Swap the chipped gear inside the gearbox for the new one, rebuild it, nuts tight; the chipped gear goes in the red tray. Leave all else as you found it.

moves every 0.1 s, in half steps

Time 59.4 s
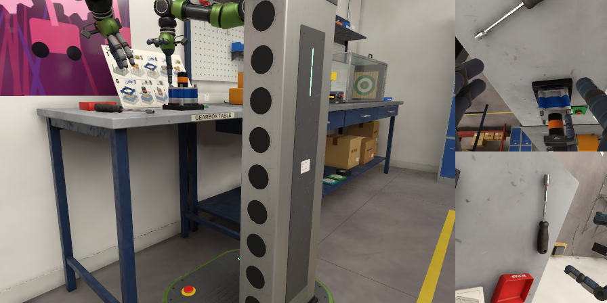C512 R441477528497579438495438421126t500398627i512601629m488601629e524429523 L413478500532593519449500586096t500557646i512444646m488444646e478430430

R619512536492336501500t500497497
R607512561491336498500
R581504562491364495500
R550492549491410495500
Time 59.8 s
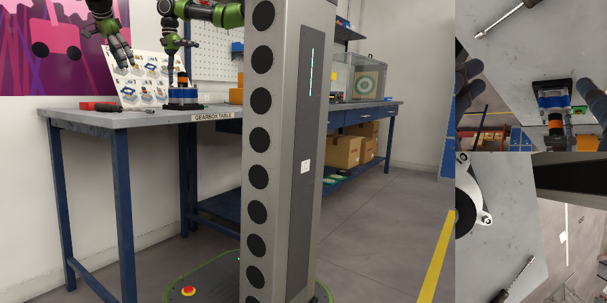C512 R459477535545579459557439446126t500398627i512601629m488601629e526429522 L413478500532593519449500586096t500557646i512444646m488444646e478430430

R523486526t500496496
R511486509
Rt500497497
R504494498t500499499
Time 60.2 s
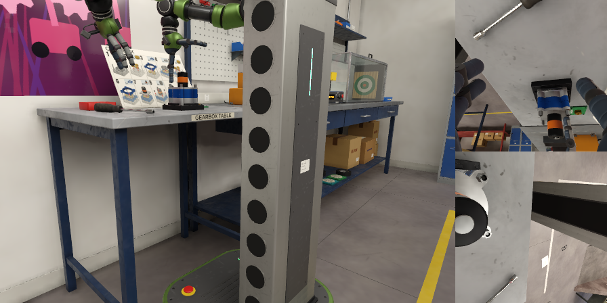C512 R462475539554577466565436459126t500398627i512601629m488601629e525429523 L413478500532593519449500586096t500557646i512444646m488444646e478430430

hold
hold
R478500470501550498500
R448500447501600498500
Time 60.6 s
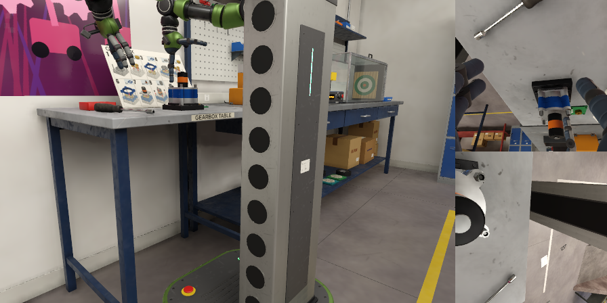C512 R462475538553577463563436457126t500398627i512601629m488601629e525429523 L413478500532593519449500586096t500557646i512444646m488444646e478430430

R416500435501642498500
R401500448500654500500
R389500470500658500500
R386498497499660502500
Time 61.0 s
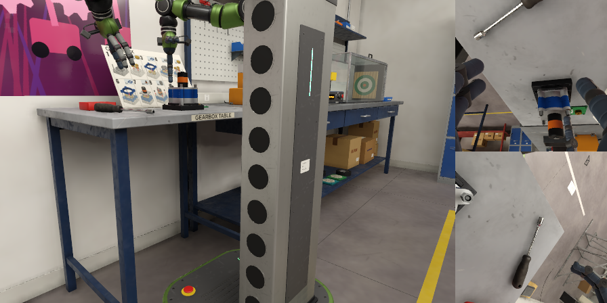C512 R446475528511577437511436424126t500398627i512601629m488601629e524429523 L413478500532593519449500586096t500557646i512444646m488444646e478430430

R386500523502660501500
R394498549502662501500
R408498570502660501500
R424498588502660501500
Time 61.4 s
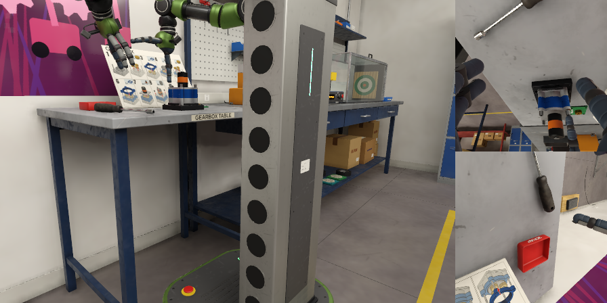C512 R427475534457577453448436443126t500398627i512601629m488601629e523429523 L413478500532593519449500586096t500557646i512444646m488444646e478430430

R448500604502660501500
R473498613502662501500
R499500618500662500500
R525500615500660500500
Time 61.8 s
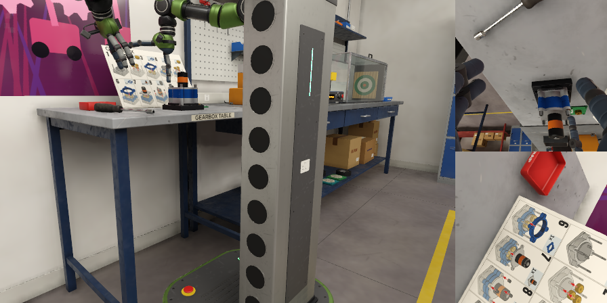C512 R419475552436577504423436505126t500398627i512601629m488601629e523429523 L413478500532593519449500586096t500557646i512444646m488444646e478430430

R551500608500660500500
R575498593502660501500
R592498574503660500500
R606498552503660500500
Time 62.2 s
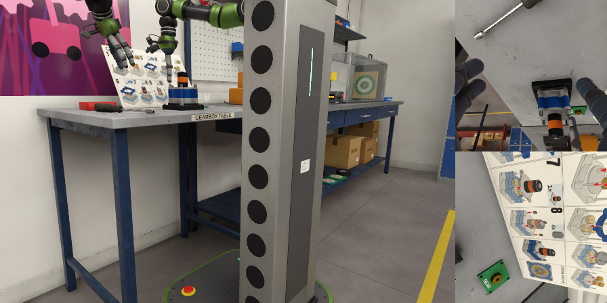C512 R429475570463577552456436563126t500398627i512601629m488601629e523429523 L413478500532593519449500586096t500557646i512444646m488444646e478430430

R614498530501660498500
R622500503500662500500
R618500478500662500500
R611500452500660500500
